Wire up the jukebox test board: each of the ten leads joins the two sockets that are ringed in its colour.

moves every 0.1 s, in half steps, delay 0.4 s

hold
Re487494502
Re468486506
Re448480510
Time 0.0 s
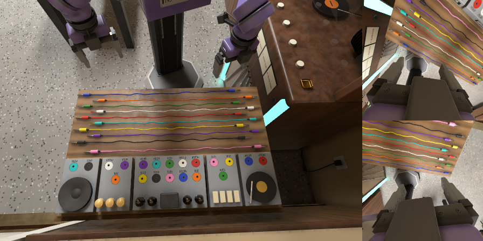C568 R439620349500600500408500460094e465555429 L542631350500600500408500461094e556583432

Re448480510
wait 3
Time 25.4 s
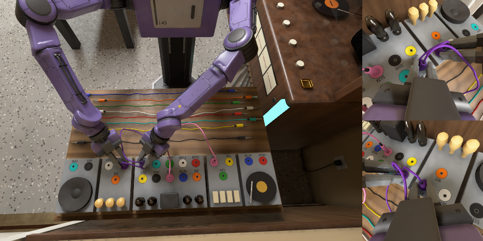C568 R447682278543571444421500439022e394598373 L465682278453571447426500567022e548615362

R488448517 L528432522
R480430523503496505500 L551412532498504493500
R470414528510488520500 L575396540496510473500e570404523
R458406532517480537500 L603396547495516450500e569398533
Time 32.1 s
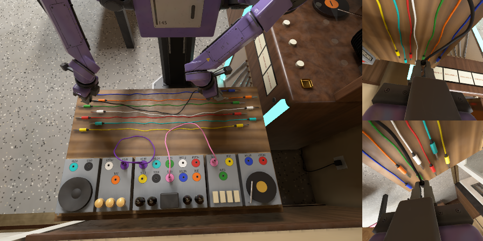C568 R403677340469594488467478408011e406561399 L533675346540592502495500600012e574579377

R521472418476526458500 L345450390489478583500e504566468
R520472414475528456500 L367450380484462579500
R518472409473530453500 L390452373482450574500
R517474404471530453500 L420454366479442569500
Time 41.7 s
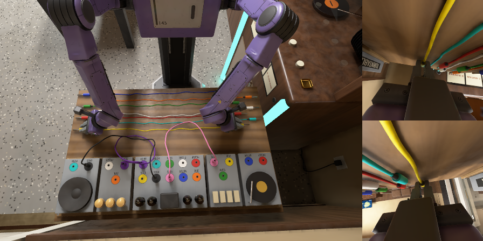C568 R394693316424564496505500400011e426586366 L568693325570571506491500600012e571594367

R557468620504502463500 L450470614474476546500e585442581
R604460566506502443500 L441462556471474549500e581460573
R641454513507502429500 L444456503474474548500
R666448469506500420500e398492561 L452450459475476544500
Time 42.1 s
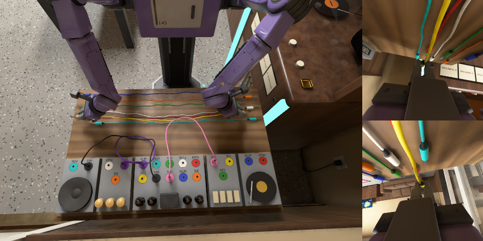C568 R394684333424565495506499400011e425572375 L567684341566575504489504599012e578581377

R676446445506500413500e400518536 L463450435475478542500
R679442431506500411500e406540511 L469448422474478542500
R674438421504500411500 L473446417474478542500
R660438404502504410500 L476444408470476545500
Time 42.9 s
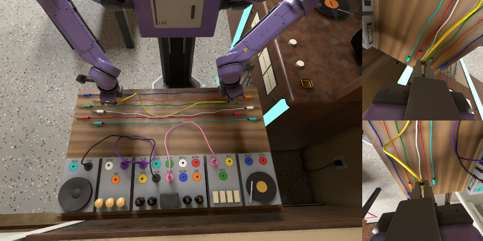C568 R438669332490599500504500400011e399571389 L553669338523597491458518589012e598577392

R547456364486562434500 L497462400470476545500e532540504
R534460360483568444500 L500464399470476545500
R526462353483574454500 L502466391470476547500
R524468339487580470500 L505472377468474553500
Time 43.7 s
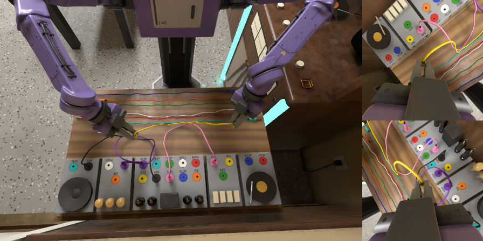C568 R462654291554580473455500411011e397586377 L550655305479590461428513568012e609589394

R502606454 L501596458
R500584481 L499576485
R499558496 L496552499
R500530500
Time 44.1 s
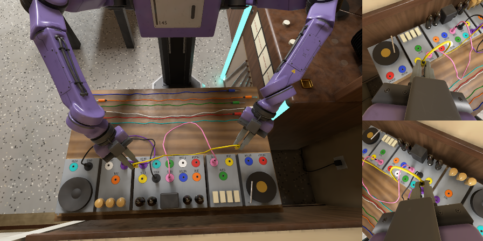C568 R465661267541577452423501436011e413589367 L551661284463573442416501555012e609599388

R500514500 L499514502
hold
hold
hold
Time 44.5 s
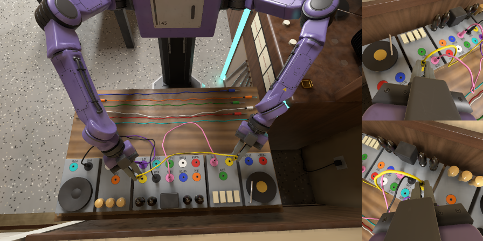C568 R465672264540576449421500439011e415594364 L551671282462570440416501554012e608603385

hold
R501508503 L497508501
R501514503 L497516501
R501522503 L497524501
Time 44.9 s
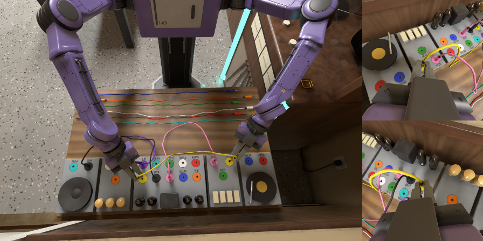C568 R465672264540576449421500439011e415595364 L551672282462571440416500554012e608603385

R500528500 L497528501
R500538500 L499538502
R500550500 L499546502
R499558502 L499554502
R499564502 L497558501502500501500
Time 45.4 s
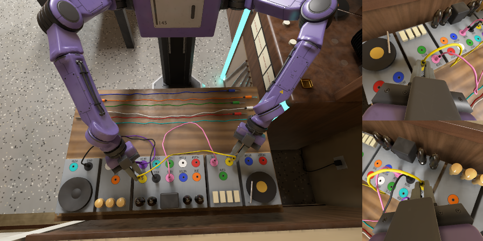C568 R465675265540576449421500439011e415596363 L551675282462571440416500554012e607604384

R500562500 L498556499
R500562500 L498554499
R500552500 L498544499
R500544500 L497538501
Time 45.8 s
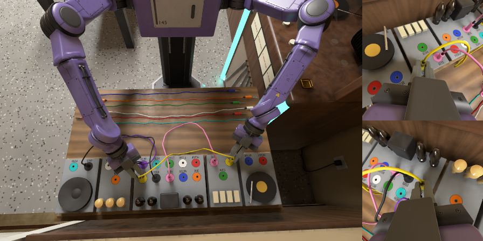C568 R465680265540575448421500439011e415601362 L551680282462569439416501554012e606605382

R500526500 L497520501
R500508500 L497502501
R500504500 L497498501e506502506
Le505504504
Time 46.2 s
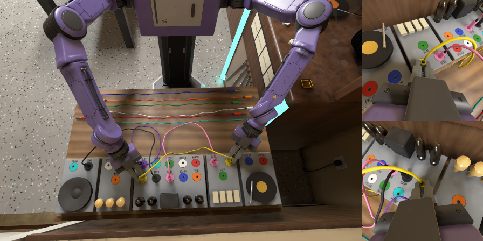C568 R465682265540574446421499439012e415603361 L551683282462568437415501553012e606607381

R500502500
hold
hold
hold
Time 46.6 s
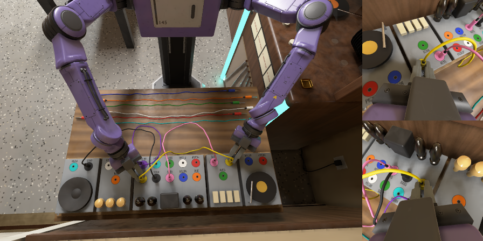C568 R465682265540576449421500439012e415601362 L551683282462570439416500553012e606607382

R500502500502500501511 L499498502502500501510
hold
hold
hold
R503500503 L502500501500500500500
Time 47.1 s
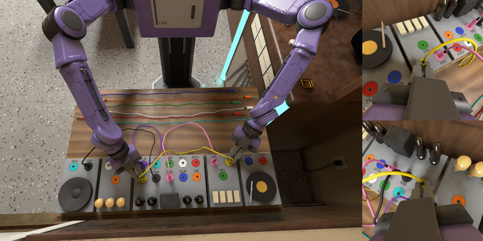C568 R465682265540576449421500439011e416601362 L551683282462570440415500553012e606607382

R500486506 L503488503
R494466513 L505472510
R484434524 L512446521
R473408537500498506500 L519424532500502494500
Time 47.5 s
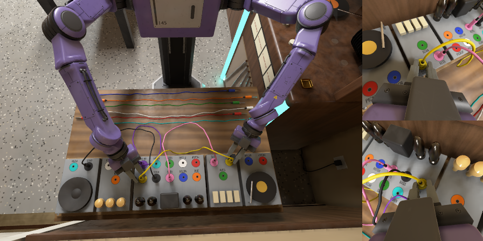C568 R464682265540577450421501439022e416601361 L551682282462571440415500553022e607607382

R457390553509488524500 L527404545504512474500
R441388569518476542500 L534396557512524451500
R422396582527468558500e505410554 L542398569518532432500e501430540
R410412594530464567500e507420555 L551408580523534423500e493428540
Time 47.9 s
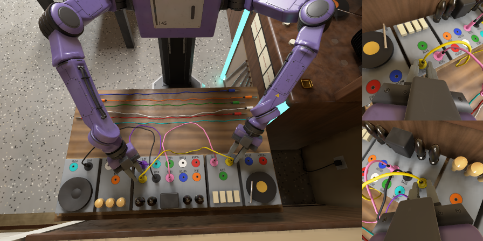C568 R462675267539577450421500438022e413594365 L553676285463571440416500554022e609603386

R398434603531462571500e510428554 L560424594527532418500e489430539
R391454611533462572500 L568444605530530417500
R386478616533460572500 L573472611536528417500
R385498618534460575500 L574498613540526418500
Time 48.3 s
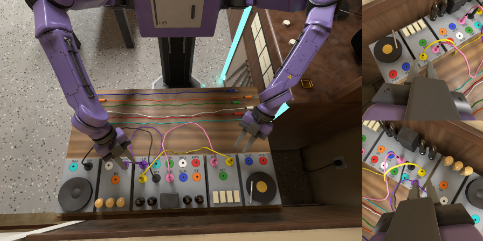C568 R452658279524590464433489427022e413579373 L559660295478584450427520566022e610592393

R386522616534460575500 L572528608545526422500e466456501
R390544611534462575500 L567554602550524424500e456466479
R396566605535462573500 L561578590556524428500
R405586595533462572500 L553598576559524431500
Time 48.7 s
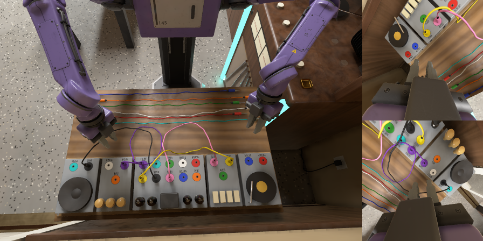C568 R435653298493598482457481412022e415569382 L570654312511593466452535580022e608582399

R420608581533462572500e580524457 L539612559562526434500e411514401
R436624565532464570500e593550434 L529620545560526440500e402540388
R455624546524470554500 L518614529547522454500e417556401
R473612529516480535500 L511602518531516470500e441558424
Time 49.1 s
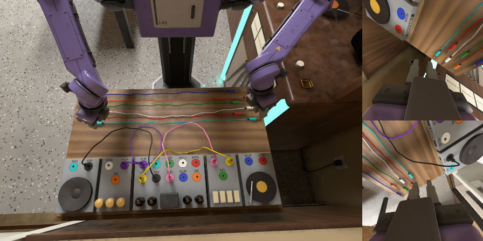C568 R421660313461592493480484403022e421565384 L579662325541590484474528592022e600578393

R485584518509488518500 L505574510516508484500e465546453
R494556511 L502548507
R498530506501498503500 L499524504
L499512502
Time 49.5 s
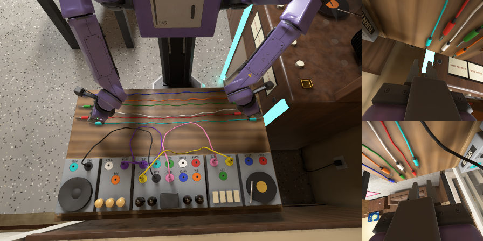C568 R410681323431573497503498400022e434574374 L584682332568573503493503600022e586585378

hold
hold
hold
hold
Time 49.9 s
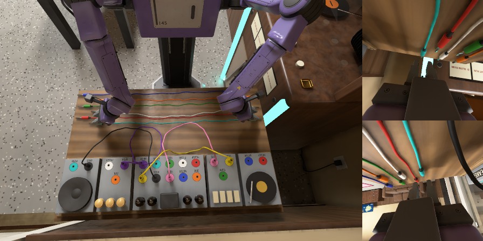C568 R410688324429571497505500400022e437578370 L584688333570571504495500600022e584589374

R499518497 L501516498500502500500
R497536495 L503532497
R498544493 L503540497
R499540496 L501536496
R501528498 L500528500
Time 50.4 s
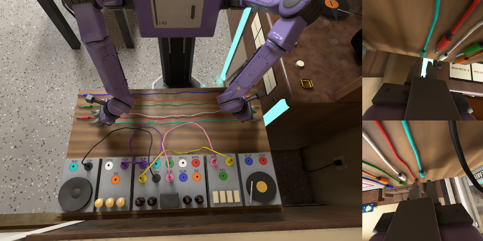C568 R410688324429571497505500400022e437579370 L584689333570571504495500600022e584589374

R500516500 L500516500500502500500
hold
L500504500
L500502500
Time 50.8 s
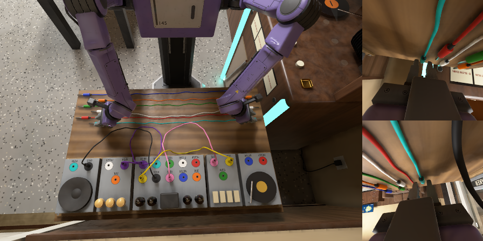C568 R409695324429571497505501400022e438584367 L584695332570571504495500600022e583593372

R500502500500500500478 L500502500500500500478
hold
hold
hold
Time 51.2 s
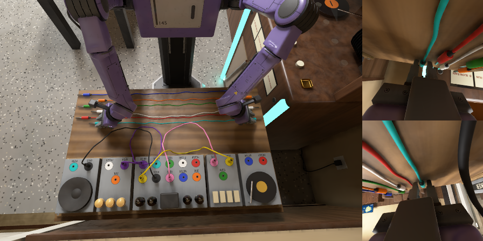C568 R409696324429571497505500400022e438584366 L584696332571571503496500600022e582594371

hold
hold
R502482501499502497500 L494482500e504492506
R504464499497504495500 L484462499501500503500e504478512
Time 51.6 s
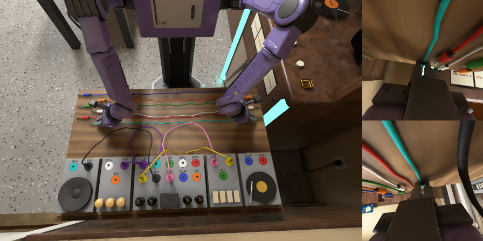C568 R409696324429571496505500400011e438584366 L584696332571571503496500600012e582594371

R503438497491512482500 L460438495500500513500e513462523
R501422496482520471500 L430422494499500527500e520452534
R496418494477524461500 L392416488498500546500e529456539
R488420492476526458500 L360418483497500560500e532466536
R483430488477524461500 L334428479496500570500e527484526
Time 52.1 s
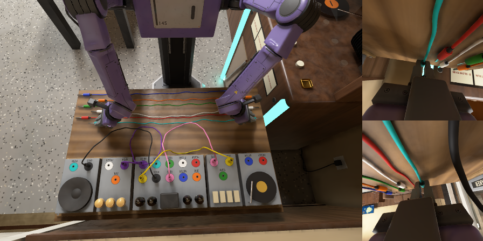C568 R410692323431573497503498400011e436580368 L582692332569572503496500600012e583591373

R477440486480522464500 L320440476496500575500e521498513
R474452483483520469500 L313450474495500578500e515514501
R472458482484518472500 L307458472496500581500e510526489
R470464482485516474500 L306462469496500581500e504538480
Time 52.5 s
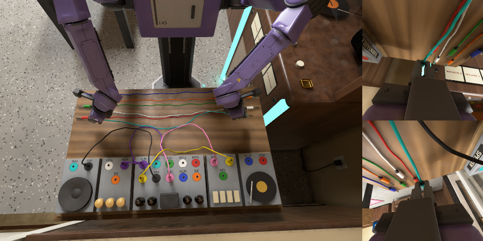C568 R408678322450586494486485402011e423569379 L559678329542591502496500600012e587585378

R469466479485516474500 L305464467496498581500e499548472
R469466473484518472500 L306466461493490580500e491550470
R470464465483520469500 L310464456491478579500e485548470
R473460455480522466500 L324462446487462576500e482540473
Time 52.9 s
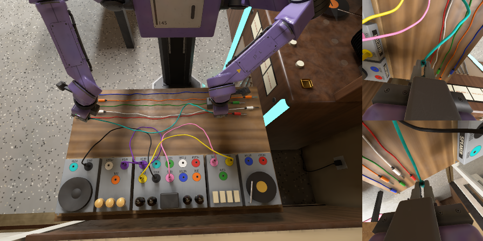C568 R403671319463593490473480406011e411566387 L528671325500600501497499600012e589588377

R476458446478524463500 L337458438484450573500
R481454430473528455500 L364454421482442568500
R487452413469534448500 L390450407480440561500
R494452399465538440500 L421450394481440544500
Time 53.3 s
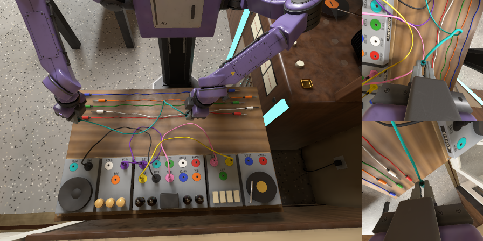C568 R399665313478596484459476412011e401568392 L499665319460592493484500599012e586595372

R497454387463540435500 L448454384486442529500
R500464380461542434500 L468464375491446516500e414474486
R500480378459542432500 L481480374496450507500e409492482
R503518389459544432500 L492516386497456503500
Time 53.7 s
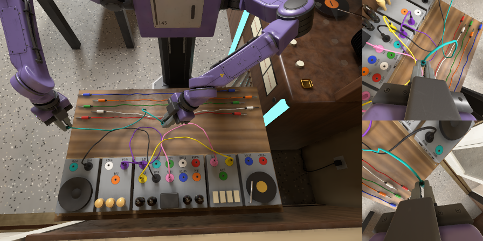C568 R397658302498596472441477423011e391574394 L483659307442576472457500590012e580595370

R504556406462542437500 L498556405497464501500
R499586439471532453500 L500586437498476499500
R497594465 L502598463498486499500
R498580487 L503582484
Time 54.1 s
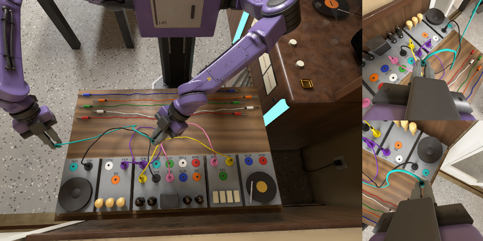C568 R397655283523584450419489443011e383585391 L478655287447571454434499575012e567592367

R501556496 L504558495
R504530501 L504532499
R501514503
hold
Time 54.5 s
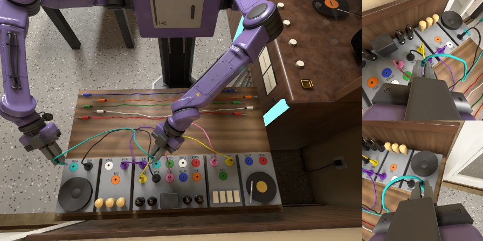C568 R397668275531571437410500456011e378598388 L478668279452571448426500568012e558598365

L499502502
hold
hold
R502506501 L500506500
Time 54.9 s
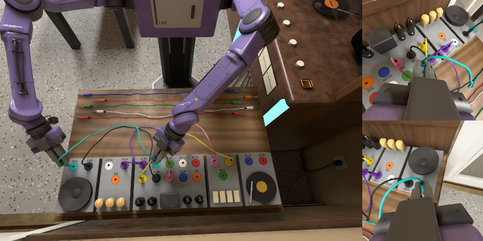C568 R397672275531571436410500456011e378600387 L478672279452571448426500567012e557600364

R504514501 L501514498
R504522501 L501522498
R502528501 L501528498
R500538500 L501538498
R500546500 L501546498
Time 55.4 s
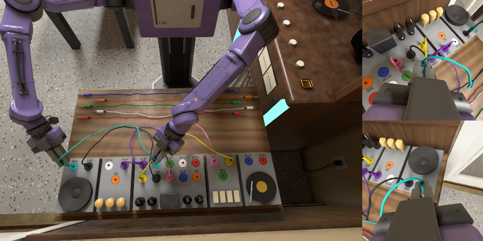C568 R397674275531571436410500456011e378601387 L478673279452571448426500567012e557600364

R500552500 L500554500e494532494
R499560502 L502558501
R500558500 L500556500
R499562502 L500556500
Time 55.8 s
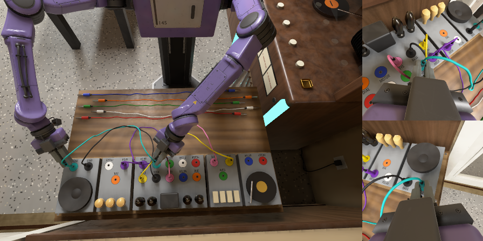C568 R397678275531570436410500456012e378603386 L478678279452570447426500567012e555603363

L498548499
R500538500 L500538500
R500522500 L500520500
R500504500 L500504500
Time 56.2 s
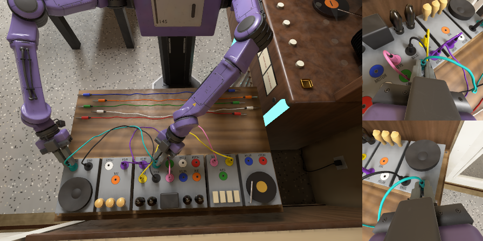C568 R397682275532568434410499456012e377608385 L478683279451568445426500567012e554606362

R500500500 L500500500
L500498500
hold
hold
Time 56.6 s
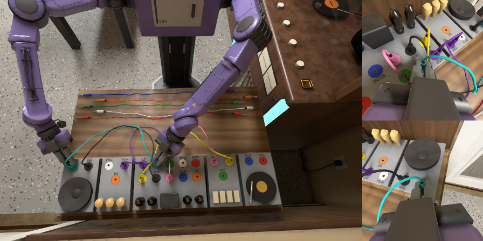C568 R397682275532569435410500456012e377607385 L478683279451569446426500567012e554606363

hold
hold
R500500500502500501510 L500498500501500498510
hold
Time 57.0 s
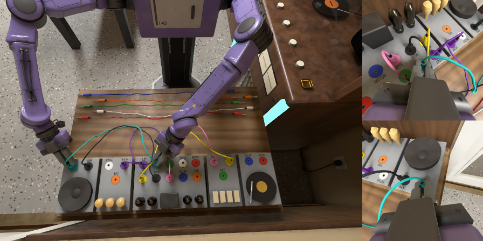C568 R397682275532570436410500456012e378606385 L478683279452570447426500567012e555605363

hold
hold
R500498500 L501500503
R499488504 L504488506
R499476508498500499500 L511470512499500502500
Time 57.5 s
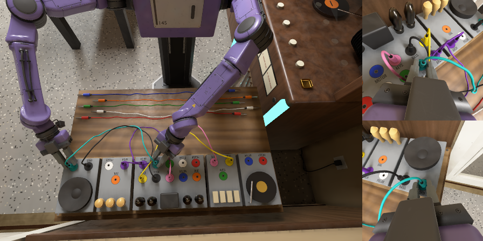C568 R397682275531571437410500456022e378606385 L478682279453571447426500567022e555605363

R494456517 L522442522
R494440525499496502500 L538418532501502498500
R490420537508484513500 L561398550502508482500
R488408549518468527500 L584392566506514462500e575412546
R488402561527456540500e513432523 L604398579510520444500
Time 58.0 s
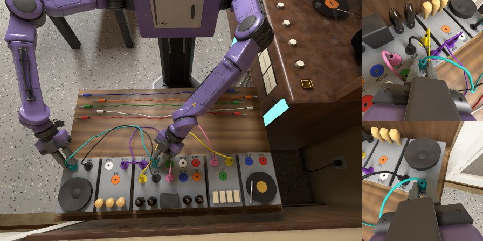C568 R397679276531570436410500456022e377604387 L479678280452570447426500567022e557601364

R484404573530448550500e520430523 L620412588512524432500
R484416585532444557500e521430526 L633432595516524427500
R484430598530444561500 L640450599519524424500
R489452610529444564500 L646468601523522423500
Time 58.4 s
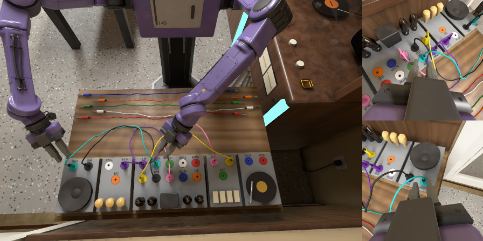C568 R396668282532576443415495447022e377595392 L489664287459576450429508570022e567586370

R491474617529448566500 L649484602526520422500
R492500620529452571500 L651500603531518424500e510458547
R495524616529456573500 L652514601535516425500e506468538
R496550608528458575500 L651532598540516429500e501480523
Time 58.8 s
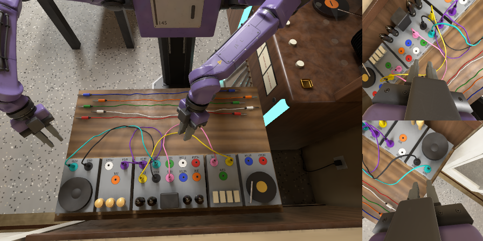C568 R394655295520591465438484423022e380583397 L510654302486590460446527580022e575574380

R497570598529462577500 L648546595544516430500e491488510
R498588583529466579500 L641566591547516434500e482500492
R498600569530470580500 L630582585549518434500e470516471
R500608551531474578500 L616606576552520437500e455538445
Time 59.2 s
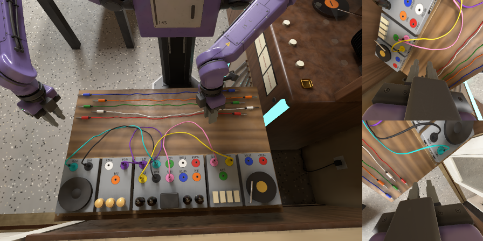C568 R393656316486597482472479406022e387573402 L537655319525594476469531590022e577568387

R503612537532476574500 L599620564551520441500e444560427
R503602524524482554500 L571622547538516456500e451570427
R504588514515490532500 L545610530523510474500
R501562509 L522582518
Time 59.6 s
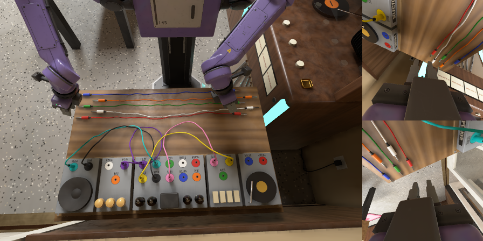C568 R393671328448585493496489401022e405567390 L558667333555583495487515598022e573570384

R500540506 L509554511
L504530506
L501514503
hold
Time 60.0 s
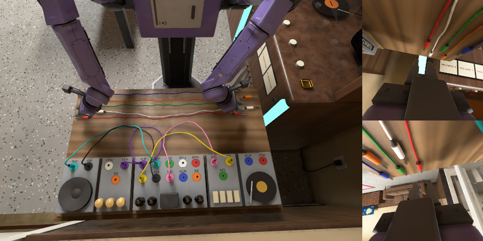C568 R393686330429571497504500400022e420575374 L567685338570571503495500600022e567580374

hold
hold
R501518498500498500500 L498518499500508500500
R499534496e497526482 L497536497498516499500
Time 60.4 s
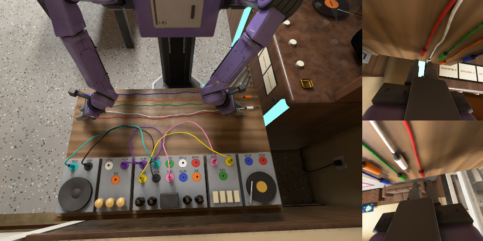C568 R393688331429570497504500400022e421577373 L568688339571571504495500600022e566583372

R499542496 L497544497500516500500
R499538496 L497540497
R501528498 L499526497500504500500
R500516500 L500516500
R502508501 L502508501
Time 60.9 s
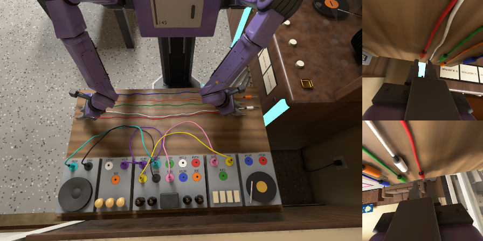C568 R393692330429570496505500400022e421580370 L568692339571571499501500600022e565585371

hold
L500502500
R500500500500500500478 L500502500500500500478
hold
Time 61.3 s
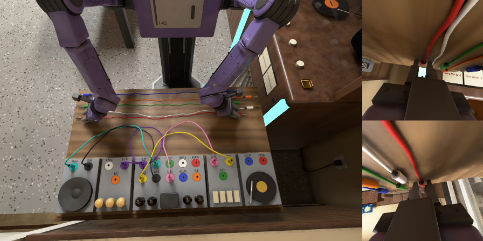C568 R393696330429570496505500400022e421582369 L567696339571571498503500600022e564587370

hold
hold
hold
hold
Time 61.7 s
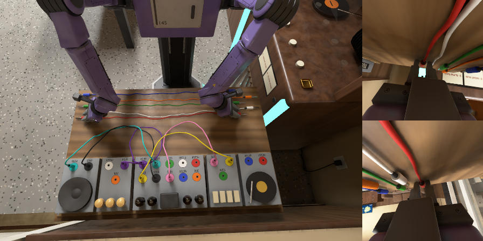C568 R393696330429570496505500400012e421582368 L567696339571570498503500600012e564587370

R506484500 L498484499499500502500e512488508
R519464500501498498500 L496466499496496507500e522474518
R542442499500498487500 L495442496489490520500e549452537
R570426498501500477500 L497430495481482532500e575440554
R604422497502500461500 L503426491479478539500e594442567
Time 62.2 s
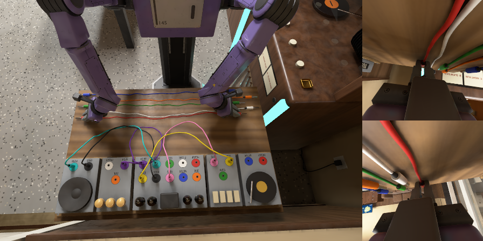C568 R393695330429570496505500400012e421582369 L567695339571571498503500600012e564587370

R637424493505500447500 L511430487478476541500e599454571
R661434490506500437500 L516440482479478537500e593470569
R675442486506500432500 L520450479482480534500
R681450486504500430500e450506517 L525460477484484530500
